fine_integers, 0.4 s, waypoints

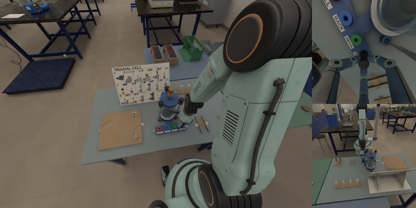R 308 -30 57, 0 1 -100, 60 -80 0, 20, tips 0 -18 146, 15 9 146, -17 9 146. Base. Camera 41 198 718, 56 -9 -82, -16 -99 0
30836,-3020,5704,-29729,-9972,-46,2039,0,-1800,14586,1515,898,14611,-1676,891,14600,0,0,0

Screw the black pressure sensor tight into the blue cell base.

30730,-3045,5759,-24367,-19747,-8,2792,0,-2162,14625,1832,1109,14629,-1941,1107,14624,0,-3,0
